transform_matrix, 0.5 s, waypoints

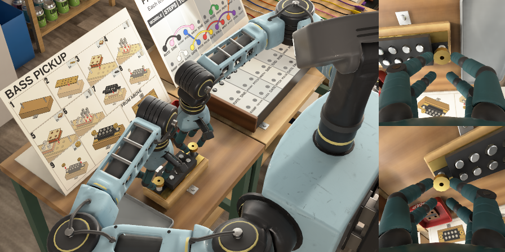R 410 -83 75, 7 -3 -100, 41 91 0, 22, tips 19 -20 131, 19 19 131, -19 15 130, -19 -16 130. L 412 58 76, 10 -1 -99, 9 100 0, 24, tips 18 20 131, 19 -20 131, -19 -17 131, -19 15 131. Base. Camera -73 584 1016, 40 -55 -73, -80 -60 1
right matrix: -0.908 0.413 0.073 0.410 0.411 0.911 -0.034 -0.083 -0.080 -0.001 -0.997 0.075; gripper: 0.022; thumb: 0.019 -0.020 0.131; index: 0.019 0.019 0.131; middle: -0.019 0.015 0.130; ring: -0.019 -0.016 0.130
left matrix: -0.991 0.091 0.100 0.412 0.090 0.996 -0.008 0.058 -0.100 0.001 -0.995 0.076; gripper: 0.024; thumb: 0.018 0.020 0.131; index: 0.019 -0.020 0.131; middle: -0.019 -0.017 0.131; ring: -0.019 0.015 0.131
base: 0.000 0.000 0.000

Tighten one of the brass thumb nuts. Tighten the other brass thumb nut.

right matrix: -0.056 0.998 0.003 0.395 0.997 0.057 -0.055 -0.093 -0.055 0.000 -0.998 0.075; gripper: 0.005; thumb: 0.019 -0.005 0.127; index: 0.019 -0.001 0.123; middle: -0.019 -0.001 0.123; ring: -0.019 0.000 0.124
left matrix: -0.378 0.925 0.048 0.400 0.916 0.381 -0.123 0.043 -0.132 -0.003 -0.991 0.076; gripper: 0.004; thumb: 0.018 0.006 0.126; index: 0.019 0.003 0.123; middle: -0.019 0.000 0.124; ring: -0.019 -0.002 0.123
